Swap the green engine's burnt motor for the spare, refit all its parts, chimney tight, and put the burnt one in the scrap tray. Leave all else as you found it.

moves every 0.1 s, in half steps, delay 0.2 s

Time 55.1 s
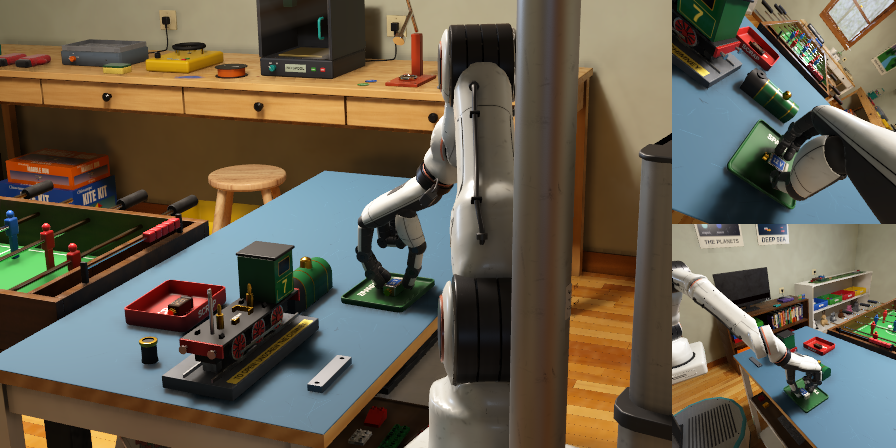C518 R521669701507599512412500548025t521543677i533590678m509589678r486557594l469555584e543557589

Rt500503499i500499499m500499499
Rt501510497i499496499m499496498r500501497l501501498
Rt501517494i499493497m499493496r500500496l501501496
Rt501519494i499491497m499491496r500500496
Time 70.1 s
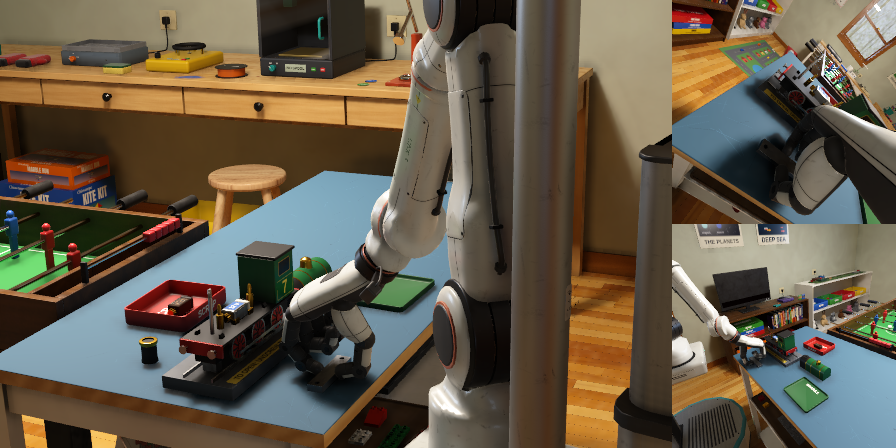C518 R492676620505599511409500541007t525544654i525584655m509561600r486557590l470556581e536531540

Rm500500496r500501496l500501497
Rm500500496r500501496l500501497
R500502498m500501496r500501496l500501497
hold
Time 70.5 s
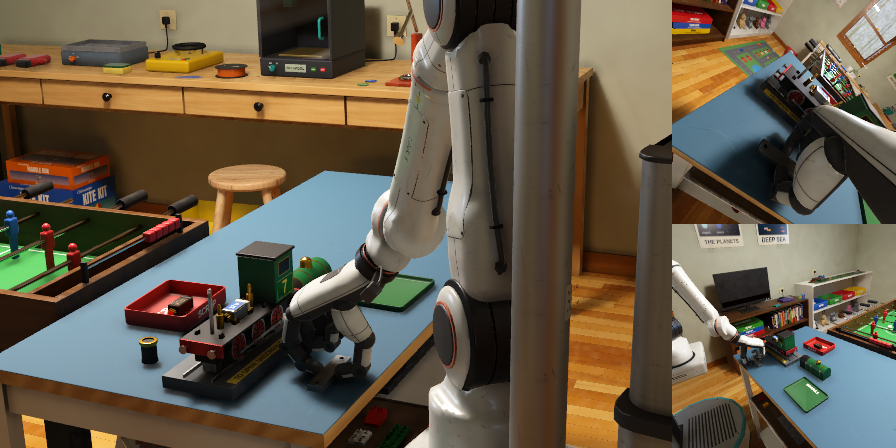C518 R492676620505599511409500541007t525544654i526584656m509562594r486558584l470557576e536531541

Rm500502498r499502498l500501498
hold
hold
R502492498r500502499
R502478500
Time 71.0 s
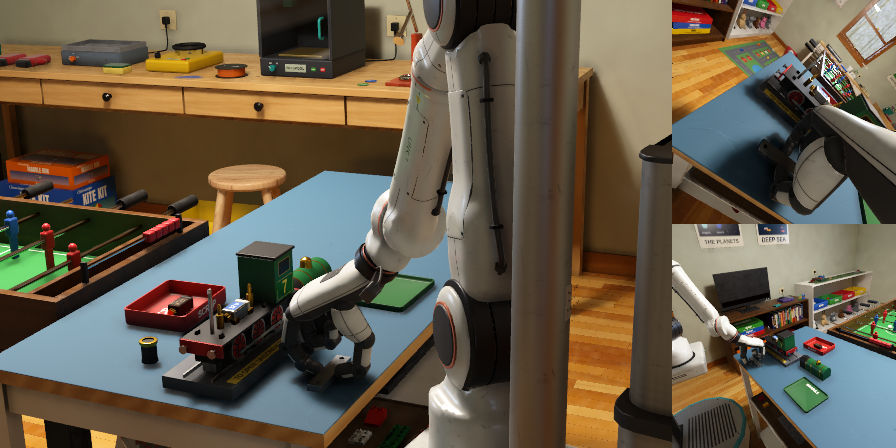C518 R492676620505599511409500541008t525544654i526584656m509564590r486560580l469559572e536531540

R496454502
R490434505
R475418510
R455412518
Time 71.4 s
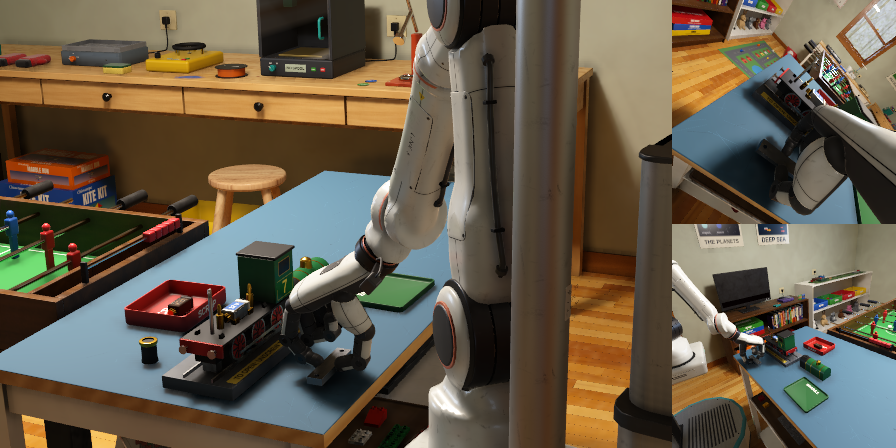C518 R492671620505599511409500541008t525544654i526583656m509564590r486561579l469559572e537530536

R438418525
R428430530498502500500
R419444535
R413454537
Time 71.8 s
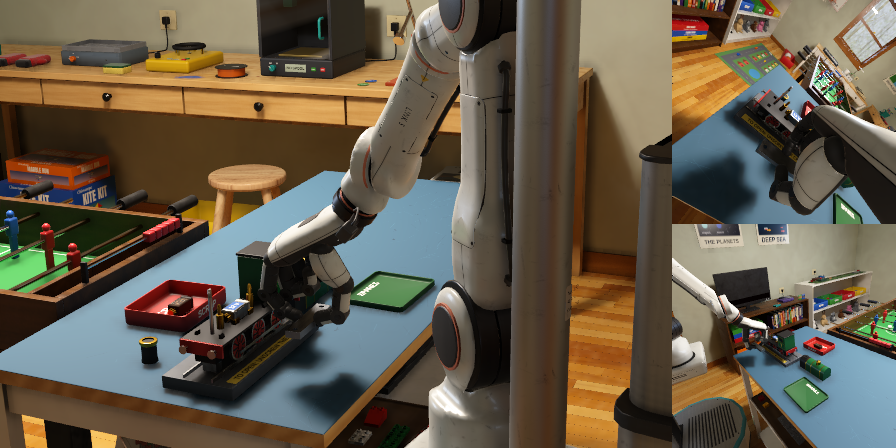C518 R483654623506599512409500541008t525544654i526583656m509564590r486561579l469559572e539529527

R414470533500502502500
R422484531
R448502520
R473510510
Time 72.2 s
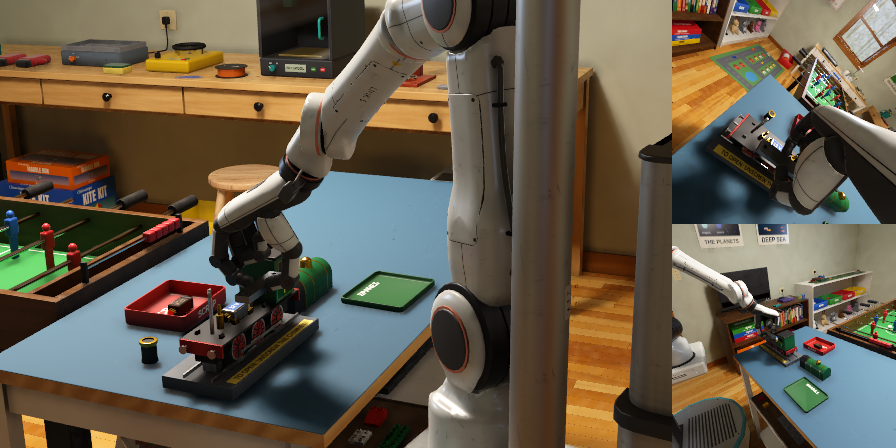C518 R464644631506599510410501543008t525544654i526583656m509564590r486561579l469559572e535530534

R492508503
hold
hold
hold
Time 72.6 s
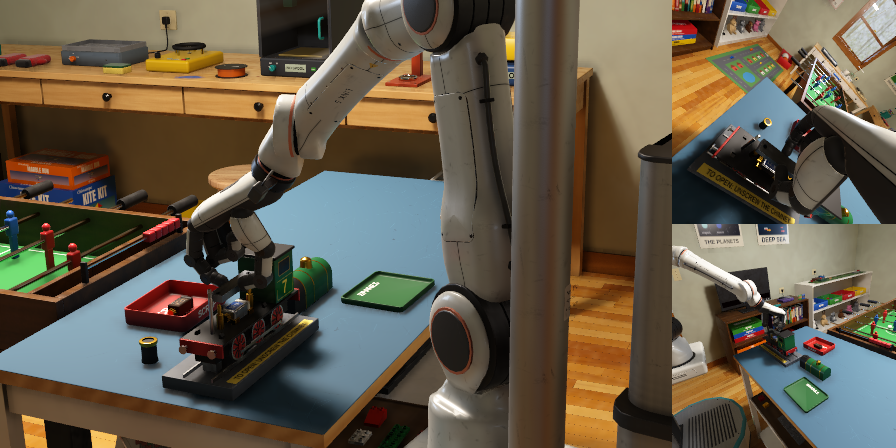C518 R457646634506599510410501543008t525544654i526583656m509564590r486561579l469559572e531531539

hold
hold
R500498500500500502500
R500500500500500504500
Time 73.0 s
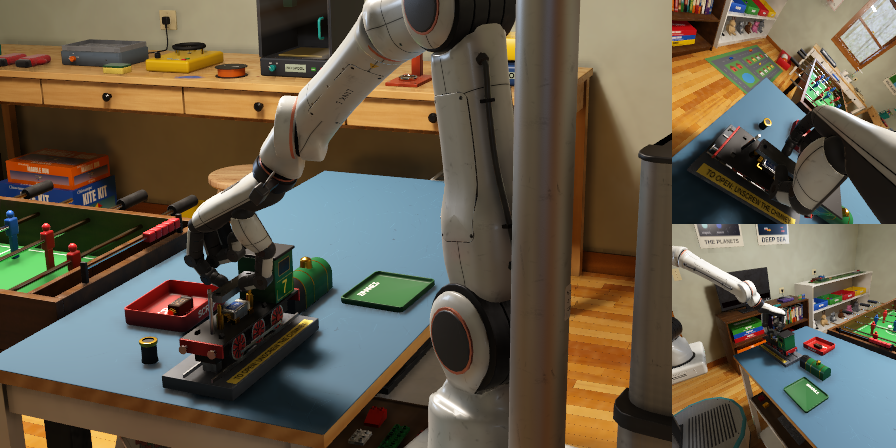C518 R457646634505599511410500543008t525544654i526583656m509564590r486561579l469559572e531531539

R502502500500500504500
R502504500
R502506500
R500508498
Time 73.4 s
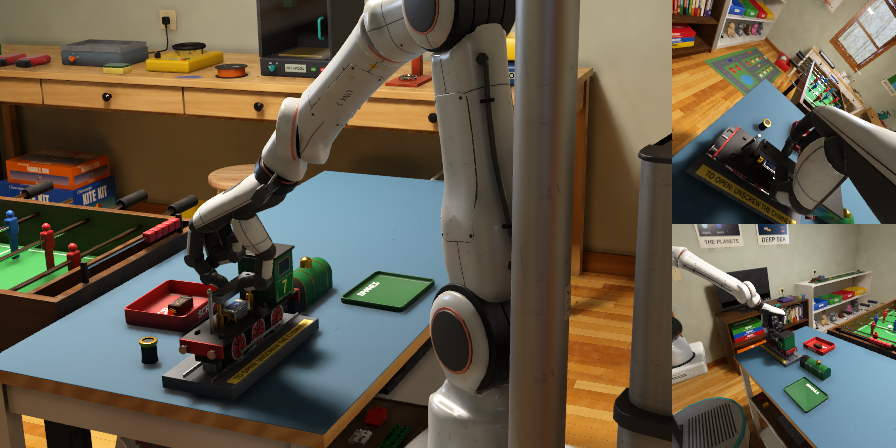C518 R457646634503599511410498543008t525544654i526583656m509564590r486561579l469559572e531531539

R502508498
R502508498
R502506500
R500506500
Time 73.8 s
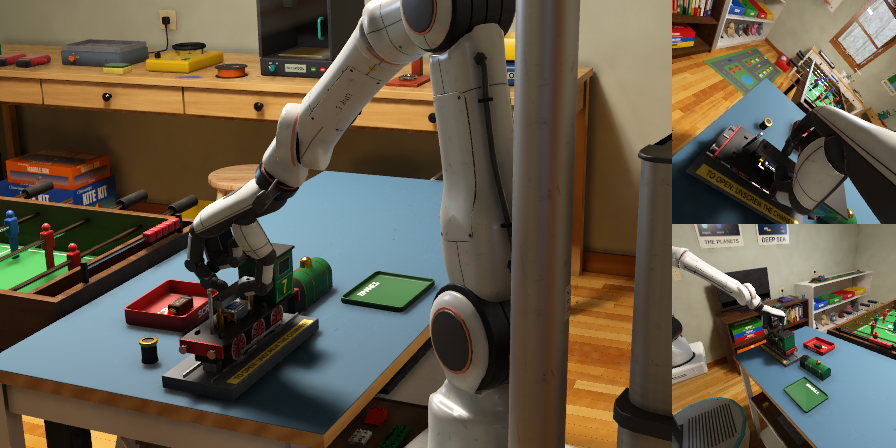C518 R457648634503599511410498543008t525544654i526583656m509564590r486561579l469559572e531531540

R500506500
R500508498
R502508498
R502508500
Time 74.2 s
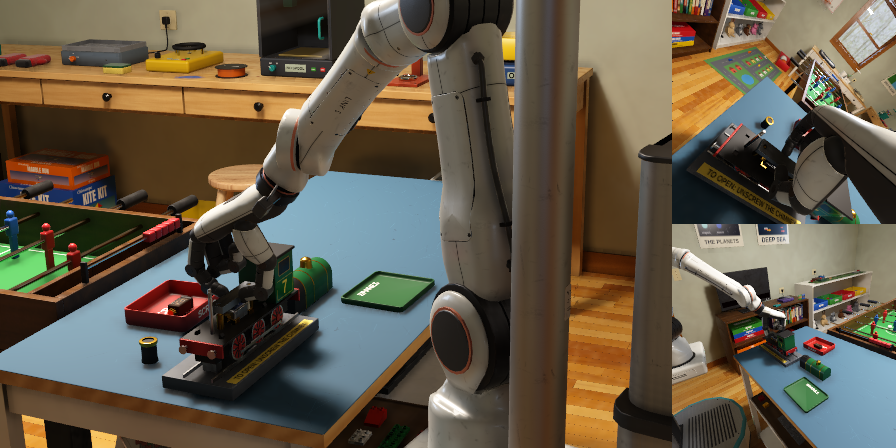C518 R457650634503599511410498543008t525544654i526583656m509564590r486561579l469559572e530531541

R502504500
R502498498
hold
R500498500
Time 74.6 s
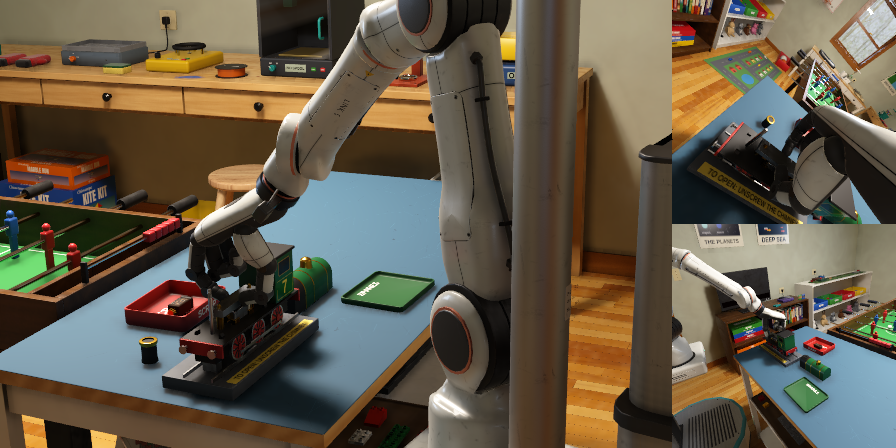C518 R457652634503599511410498543008t525544654i526584656m509564590r486561579l469559572e530532542

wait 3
R502500498t500509496i501491495
Rt500502499i500498499
Rt500499500i500501500
R500498500t500498500i500501500
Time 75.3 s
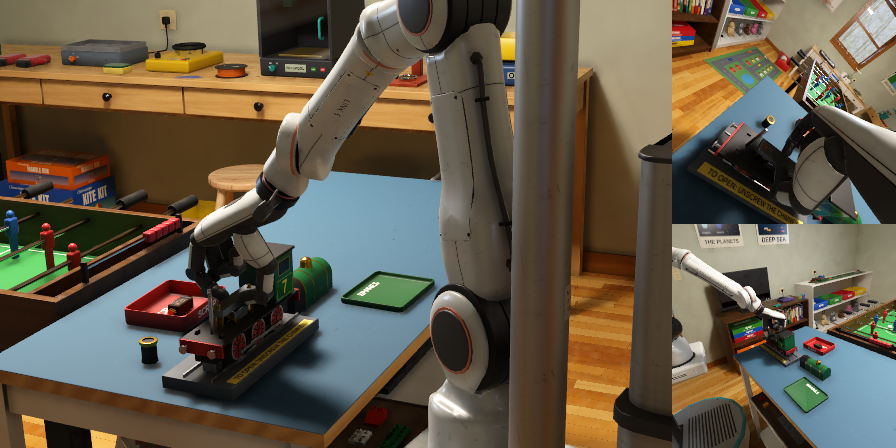C518 R457652634503599511410498543008t525544654i525584656m509564590r486561579l469559572e530532542

Rt500498500i500502500
Rt500498500i500502500
R502492500t500492502i499509500m500499505r500498503l501498503
R502482500t499492501i499510500m500498510r500499505l500498505
R502466500t499497500m500498510r500496506l501496506
R502458498i499503500m500500508r500498508l501499507
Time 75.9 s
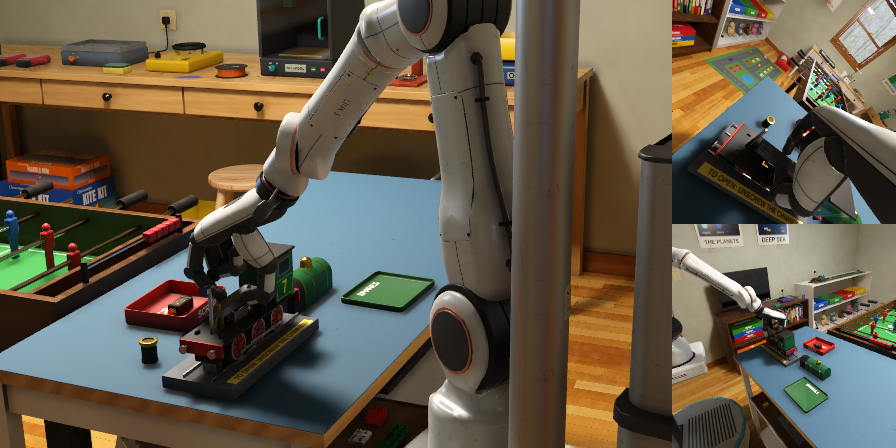C518 R457651634503599511410498543016t525539655i525589657m509563591r486561580l469558573e530532542

R502462498m500500506r500500505
R500474500t500501500r500501505l500501504
R500486500r500500503
Rm500500501l500500502
